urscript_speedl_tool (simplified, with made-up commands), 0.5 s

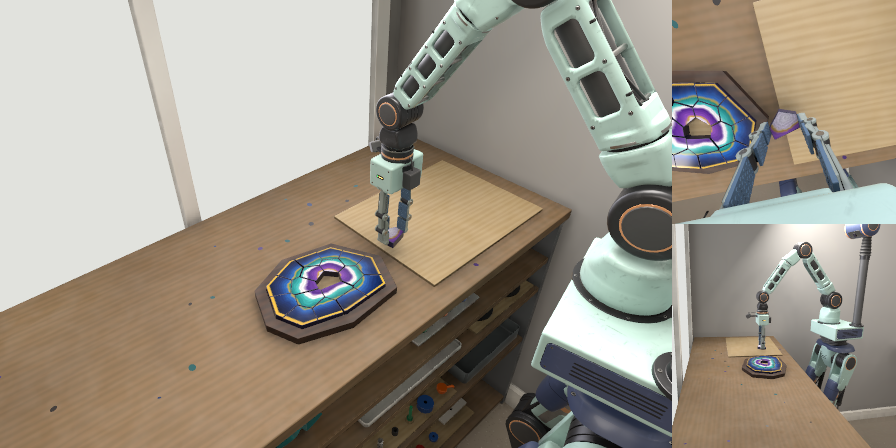R 116 674 866, 1 100 -1, 74 0 67, 49. Base. Camera 754, -1 61 80, 100 1 0

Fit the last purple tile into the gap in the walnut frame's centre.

speedl(in_tool([0.019, -0.269, 0.006, -0.01, 0.01, 0.78]), a=5)
rq_move(175)
set_base([0.000, 0.000, 0.000])
